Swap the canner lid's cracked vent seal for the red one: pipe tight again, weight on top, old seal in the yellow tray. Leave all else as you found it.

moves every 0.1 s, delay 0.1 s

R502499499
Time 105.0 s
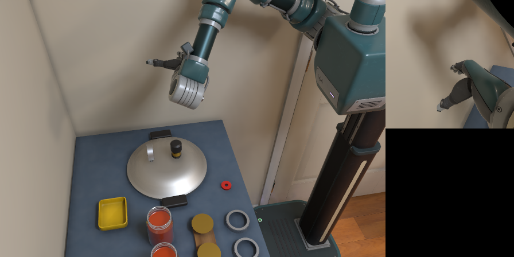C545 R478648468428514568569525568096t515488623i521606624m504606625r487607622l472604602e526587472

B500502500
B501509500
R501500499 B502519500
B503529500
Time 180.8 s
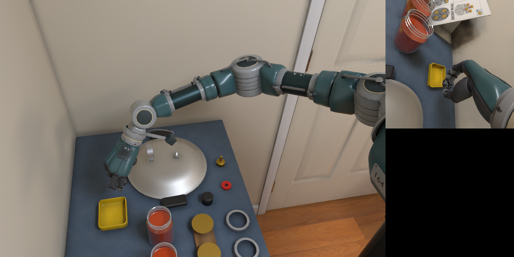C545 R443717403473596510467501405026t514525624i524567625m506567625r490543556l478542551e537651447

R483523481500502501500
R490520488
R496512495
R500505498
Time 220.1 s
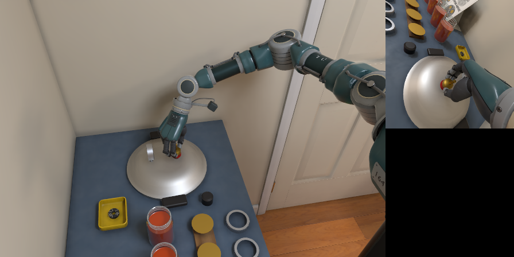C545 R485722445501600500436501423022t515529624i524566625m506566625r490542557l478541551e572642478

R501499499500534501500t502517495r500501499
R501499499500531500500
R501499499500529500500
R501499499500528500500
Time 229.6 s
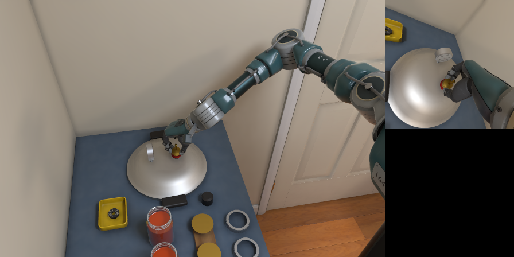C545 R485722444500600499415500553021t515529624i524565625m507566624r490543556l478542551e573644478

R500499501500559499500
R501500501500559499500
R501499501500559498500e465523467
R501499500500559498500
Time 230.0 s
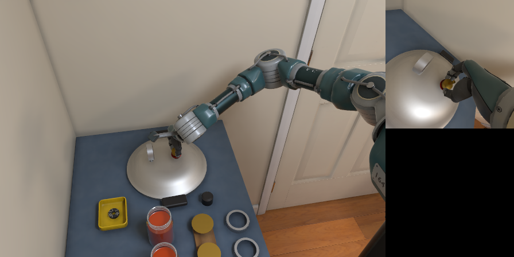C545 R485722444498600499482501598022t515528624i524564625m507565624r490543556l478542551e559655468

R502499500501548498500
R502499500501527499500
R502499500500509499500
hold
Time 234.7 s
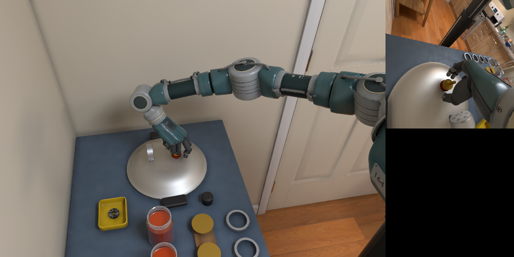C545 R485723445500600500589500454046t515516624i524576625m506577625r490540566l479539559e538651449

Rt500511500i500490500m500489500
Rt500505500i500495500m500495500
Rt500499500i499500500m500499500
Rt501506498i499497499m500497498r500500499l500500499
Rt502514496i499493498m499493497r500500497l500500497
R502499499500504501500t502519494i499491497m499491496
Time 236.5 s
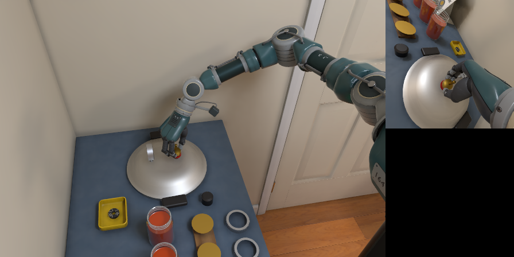C545 R485723444501600501431501428022t515528624i524565625m506565625r490541557l479541552e573641479

R501499500500529500500r500502499
R501499500500528500500
R501499500500528500500
R502500500500528500500
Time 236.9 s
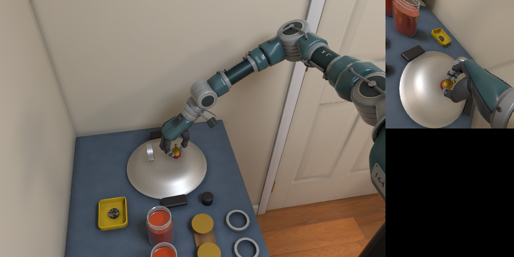C545 R485723444501600500407501463022t515528624i524565625m506565625r490543556l478541551e576638480

R502500500500531500500
R502500500500534500500
R501500500500537500500
R501500500500544500500
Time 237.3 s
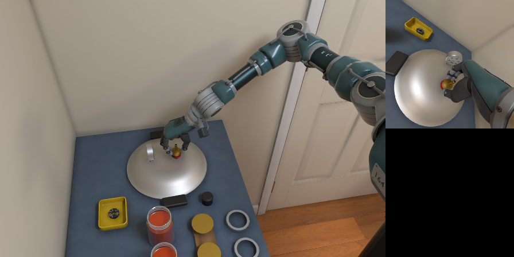C545 R485723444501600499400501505022t515528624i524565625m506565625r490543556l478541551e576639480

R502500501500553499500
R502500501500558499500
R502500501500559499500e465524476
R502500501501559499500t499518495
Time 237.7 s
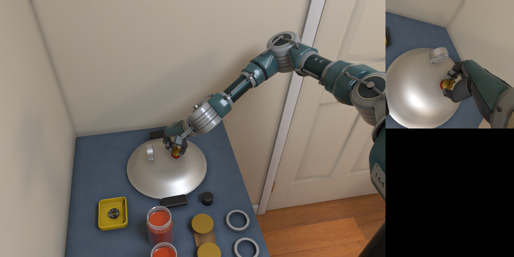C545 R485723444500600498428501569022t516527624i524565625m506564625r490543556l478541551e567647475

R502500501501558499500
R502499500500558499500
R503499500500556499500i499492498e471517469
R503500500501538499500
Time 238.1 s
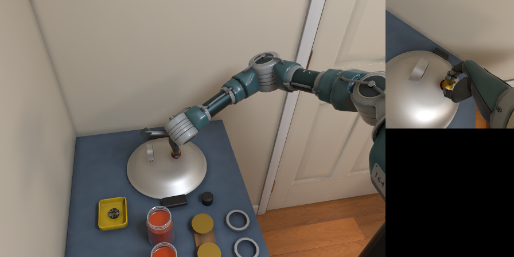C545 R485723445499600499503501600022t514527624i523563625m506564625r490543556l478541551e554656463

R503499499
R503499500500502500500
hold
R502499499500500500500
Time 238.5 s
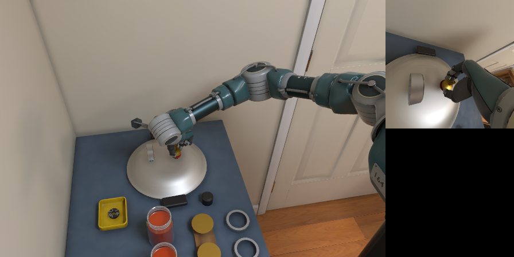C545 R485723445499600500536501593022t514526624i524563625m506564625r490543556l478541551e549659458

hold
hold
hold
R502499499500495500500t502517495i499493498m500494498
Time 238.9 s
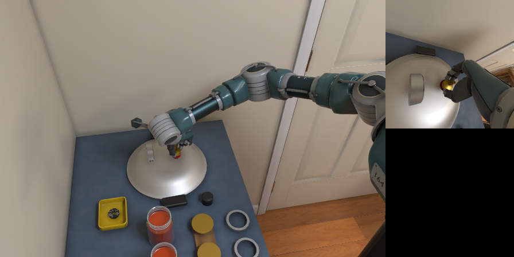C545 R485723445499600500537501593022t514526624i524563625m506564625r490543556l478541551e549659457

R503500499500488500500t501508498i499497499m500497499
R502500500500470500500t499500500i500501500m500501500
R502500500500453500500t498499500
R502499500500443500500t498498500i500501500m500502500
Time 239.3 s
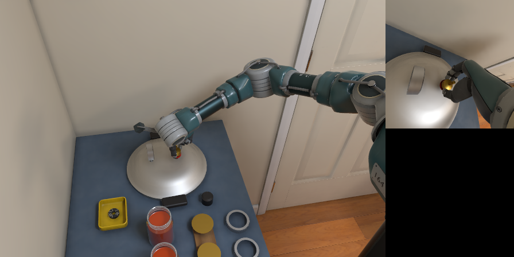C545 R485723445500600499510501599024t515525624i524565625m506564625r490543556l478541551e551658460

R501499499500441501500t499498500i500502500m500503500
R500499498500440501500t500497500i500504500m500504500e534473529
R501499497500440501500t501491500i500511500m500510500r500498504l500500503
R501498497500441501500t501493500i500510500m500510500l500499503
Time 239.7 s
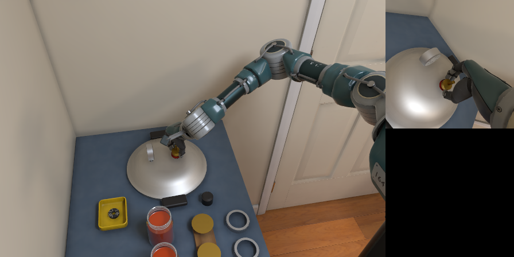C545 R485723445501600499434501576031t514522624i524568625m506568625r490543556l478541551e564649472

R502498497500442501500t501496500r500498507l501498506
R502498497500450501500i500503500r500500504l500499503
R502498497500459501500r500500504l500500503
R501498497499465501500l500500502
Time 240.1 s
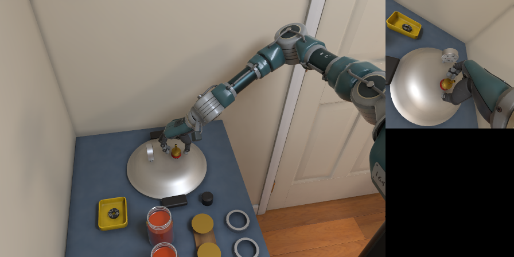C545 R485723445502600500401502512046t515516624i524577625m506577625r490541563l478540557e575640479

R501498498499467501500r500500502
R501498499500470502500r500500502
R501498499500472502500l500500501
R501498499500473501500r500499501
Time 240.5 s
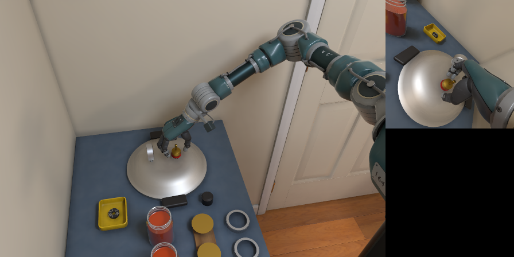C545 R485723445501600501407501463046t515516624i524577625m506577625r490541565l478539559e576638480

R501499498500472500500
R501499498500469500500e488505495
R501499498500467501500
R500497498499464501500
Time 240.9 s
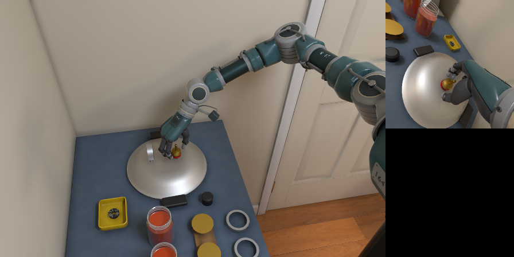C545 R485723445501600501431501428046t515516624i524577625m506577625r490540566l478540559e573640479

R502499498500456500500
R501499498500448501500e464519478
R501499498500444501500
R501499499501442500500
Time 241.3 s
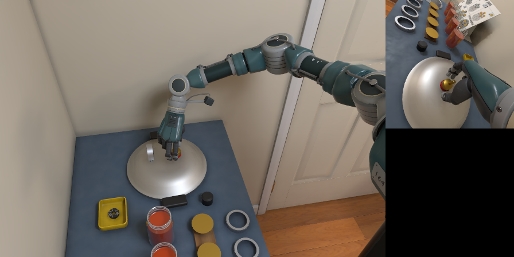C545 R485723444500600500483500401046t515516624i524577625m506577625r490540566l478540559e564645474

R502500499502442500500
R502499499502442500500e452506456
R503499500502442500500
R502498500502445500500
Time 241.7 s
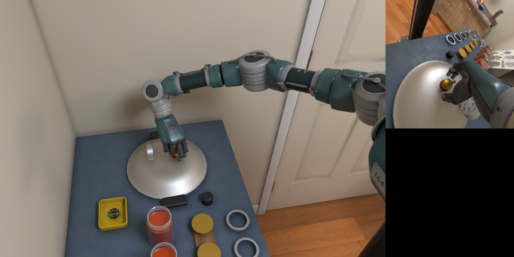C545 R485723444499600500561500421046t515516624i524577625m506577625r490540566l478540559e546650459

R502499500502463499500
R502499500502484499500
hold
hold
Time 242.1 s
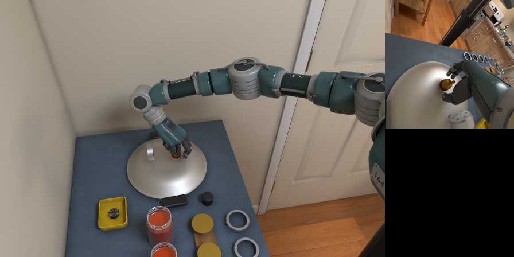C545 R485723444500600500589500454046t515516624i524577625m506577625r490540566l478540559e538650449

Rt500502500i500498500m500499500
Rt500508500i500492500m500493500
Rt500512500i500488500m500489500
Rt500511500i500489500m500489500
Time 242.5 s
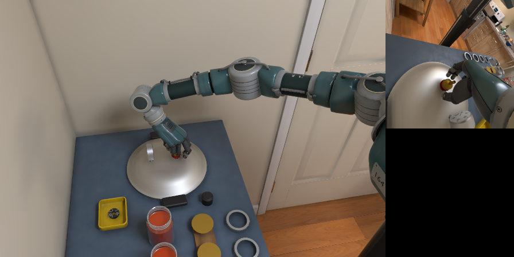C545 R485723444500600501589500454037t515521624i524572625m506573625r490540566l478540559e538650449

Rt500502500i499499500m500499500
Rt501507498i499498499m500498499r500500498l501500499
Rt502515496i499494498m500495498r500500497l501500497
Rt502516495i499493498r500500497
R503499499500502500500t501511497i499495499m500496499r500500497
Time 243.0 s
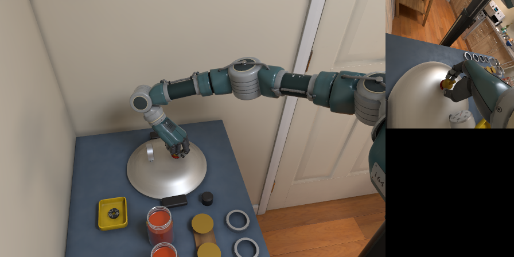C545 R485723445500600501589500454023t515528624i524566625m506567624r490540564l479540557e538650449

R503499499500521500500t501512497i499493499m500495499r500500497l500500498
R502499498499544500500t501514496m500494498r500500497l500501498e518500521
R502499498499557500500t501516495i499492498m500494498r500500497l501501498
R502498499499560500500t502519494i499491497m500493497r500501497l500501498
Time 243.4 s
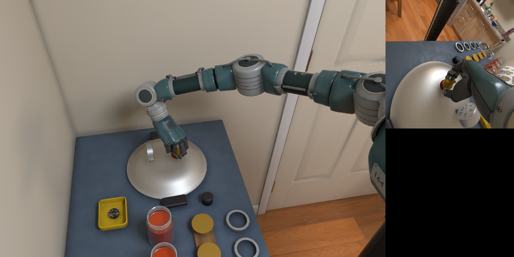C545 R485723445500600501564500423022t515528624i524565625m506566624r490540560l479540554e542650454

R501498498499560500500t503518495m500493498l500501498
R501498498499560500500r500501498l500500498e548486538
R501498498500561501500l500501498
R501498499499560501500
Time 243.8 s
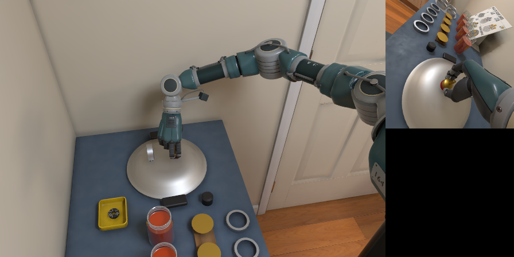C545 R485723445501600501484501401021t514528624i524565625m506566625r490541557l479541552e559647470

R501498499499550501500r499501499
R501499499499539500500
R501499498500533500500
R501499499500531501500t504518495m500493497r500502499
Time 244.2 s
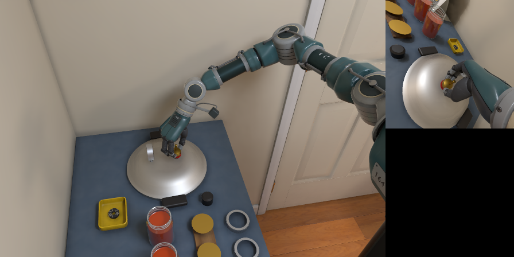C545 R485723445502600501426502432021t514529624i524565625m506566625r490542556l478542551e573640479

R501499499500529501500
R501499499499527500500
R501499499499527500500
R501499499500527500500
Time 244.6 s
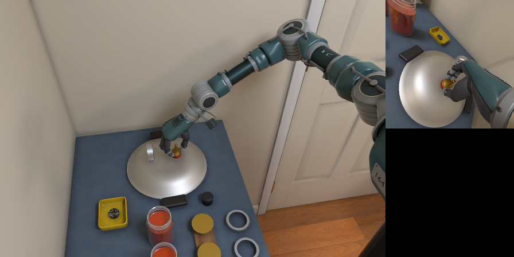C545 R485723445501600500404501471021t515529624i524565625m506566624r490543556l478542551e576637480

R501499499500529500500
R501499499500533500500
R501499499500537500500
R501500499500541500500
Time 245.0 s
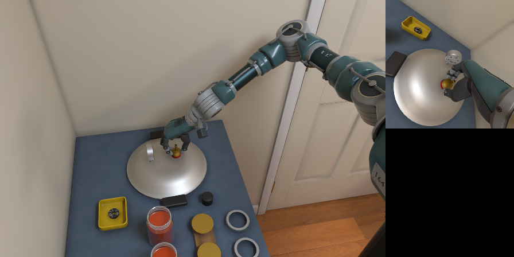C545 R485723444501600499400501510021t515529624i524565625m506566624r490543556l478542551e576638480

R501500500500549500500
R501500500500556500500
R501500501500560499500e464522477
R501500501500560499500
